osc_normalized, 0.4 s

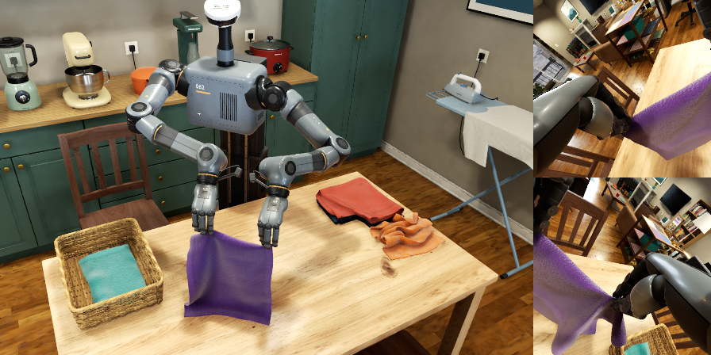R 604 205 1073, 9 2 -100, 97 24 9, 0, tips 16 37 124, 24 51 125, 6 51 125, -13 48 121. L 585 381 1071, 9 2 -100, -99 -14 -9, 0, tips 14 -40 124, 23 -45 123, 6 -55 128, -13 -48 121. Base. Camera 1531 722 1915, -80 -29 -53, -36 93 3

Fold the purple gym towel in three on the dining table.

[-0.247, -0.014, -0.203, -0.013, 0.026, -0.003, 1.00, 0.000, 0.000, 0.000, 0.000, 0.000, 0.000, 0.000, 0.000, 0.000, 0.000, 0.000, 0.000, -0.241, -0.020, -0.202, 0.000, 0.028, 0.000, 0.99, 0.000, 0.000, 0.000, 0.000, 0.000, 0.000, 0.000, 0.000, 0.000, 0.000, 0.000, 0.000, 0.000, 0.000, 0.000]
